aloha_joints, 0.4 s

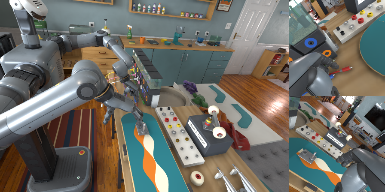R joints -22 85 49 107 -91 82 -173, 444 -421 1174, 0 0 -100, 100 0 0, 96, tips 17 -13 122, 29 106 123, 6 107 125, -18 107 121. L joints 92 43 -84 93 -108 70 -100, 538 -38 990, -16 -9 -98, -98 -7 17, 59, tips 17 5 124, 28 -97 126, 6 -44 75, -13 -40 67. Torso joints 665. Base. Camera 393 -826 1570, 24 79 -56, 97 -21 12
[1.604, 0.748, -1.464, 1.630, -1.878, 1.221, -1.740, 0.61, 0.017, 0.005, 0.124, 0.028, -0.097, 0.126, 0.006, -0.044, 0.075, -0.013, -0.040, 0.067, -0.379, 1.477, 0.863, 1.859, -1.583, 1.432, -3.013, 1.00, 0.017, -0.013, 0.122, 0.029, 0.106, 0.123, 0.006, 0.107, 0.125, -0.018, 0.107, 0.121, 0.665, 0.000, 0.000, 0.000]

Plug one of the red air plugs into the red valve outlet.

[1.605, 0.727, -1.484, 1.611, -1.948, 1.205, -1.693, 0.37, 0.017, -0.013, 0.110, 0.027, -0.081, 0.112, 0.006, -0.044, 0.075, -0.013, -0.040, 0.067, -0.379, 1.477, 0.862, 1.859, -1.583, 1.432, -3.013, 1.00, 0.017, -0.013, 0.122, 0.029, 0.106, 0.124, 0.006, 0.107, 0.125, -0.018, 0.107, 0.121, 0.665, 0.000, 0.000, 0.000]
